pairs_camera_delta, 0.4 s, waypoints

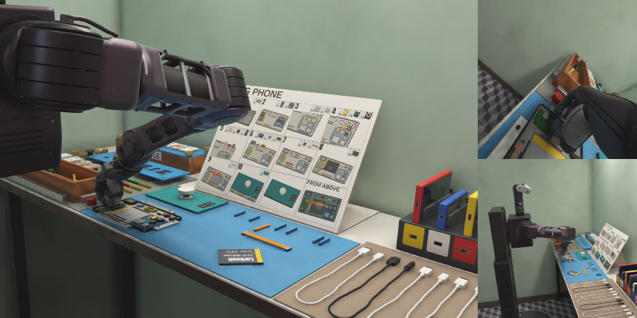R -297 108 1131, -9 95 30, -74 -27 62, 3, tips 14 29 86, 15 52 91, 5 37 62, -9 34 55, -18 33 50. Base. Camera 387, 3 -97 -24

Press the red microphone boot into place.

position x=+0 y=+6 z=+1 rotation rx=-0.4 ry=+0.0 rz=-0.1 grip=+5 thumb thumb_x=+1 thumb_y=-4 thumb_z=+7 index index_x=-1 index_y=+0 index_z=+1 middle middle_x=+0 middle_y=+0 middle_z=-1 ring ring_x=+0 ring_y=+0 ring_z=+0 little little_x=+0 little_y=+0 little_z=+0 | base forward=+0 left=+0 turn_left=+0.0
